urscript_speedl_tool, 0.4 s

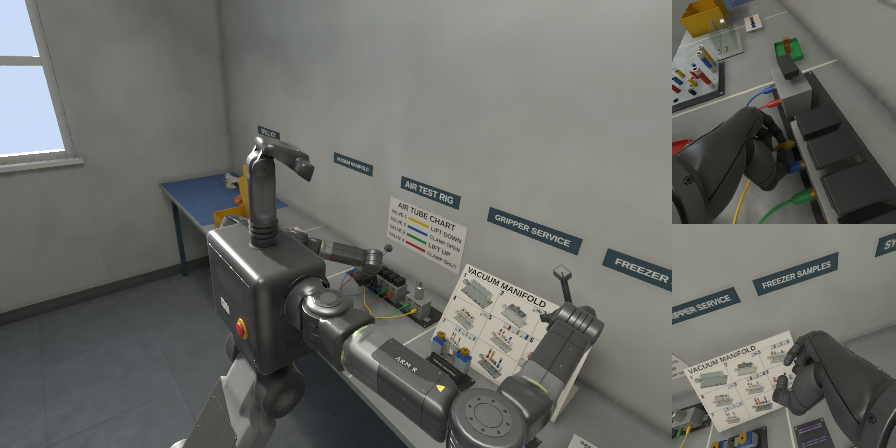R 533 552 718, -9 64 77, 99 -1 12, 8, tips 17 31 106, 18 64 108, 6 43 74, -10 41 66, -21 39 59. L 181 887 1335, 39 91 14, 62 -15 -77, 0, tips 14 -38 105, 18 -58 109, 7 -45 63, -10 -43 56, -22 -42 51. Base. Camera 924, 1 41 91, 100 -3 0

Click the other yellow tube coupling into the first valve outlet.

speedl(in_tool([0.000, -0.001, -0.001, 0.00, 0.00, 0.00]), a=5) # right
rq_move(235) # right
set_thumb([0.000, 0.000, 0.000]) # right
set_index([0.000, 0.000, 0.000]) # right
set_middle([0.000, 0.000, 0.000]) # right
set_ring([0.000, 0.000, 0.000]) # right
set_little([0.000, 0.000, 0.000]) # right
speedl(in_tool([0.009, 0.003, 0.003, 0.00, 0.00, 0.00]), a=5) # left
rq_move(255) # left
set_thumb([0.000, 0.000, 0.000]) # left
set_index([0.000, 0.000, 0.000]) # left
set_middle([0.000, 0.000, 0.000]) # left
set_ring([0.000, 0.000, 0.000]) # left
set_little([0.000, 0.000, 0.000]) # left
set_base([0.000, 0.000, 0.000])
